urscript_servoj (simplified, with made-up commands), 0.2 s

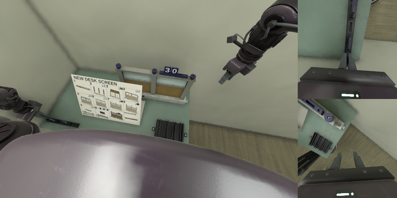R joints 124 45 -127 97 -76 22 97, 508 -268 358, 0 -1 -100, 65 -76 0, 38. L joints 55 81 -115 48 -36 30 164, 235 732 72, 0 0 -100, -100 -1 0, 5. Torso joints 938. Base. Camera 120 16 771, 47 9 -88, 19 -98 0
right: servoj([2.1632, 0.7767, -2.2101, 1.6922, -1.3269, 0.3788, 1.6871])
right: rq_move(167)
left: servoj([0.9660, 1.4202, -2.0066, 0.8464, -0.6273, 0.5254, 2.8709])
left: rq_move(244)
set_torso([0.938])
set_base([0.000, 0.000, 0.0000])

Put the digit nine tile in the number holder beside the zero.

right: servoj([2.1630, 0.7764, -2.2108, 1.6892, -1.3269, 0.3800, 1.6845])
left: servoj([1.1287, 1.4841, -1.9579, 0.9236, -0.8367, 0.4248, 2.7008])
left: rq_move(255)
set_base([0.000, 0.000, -0.0003])
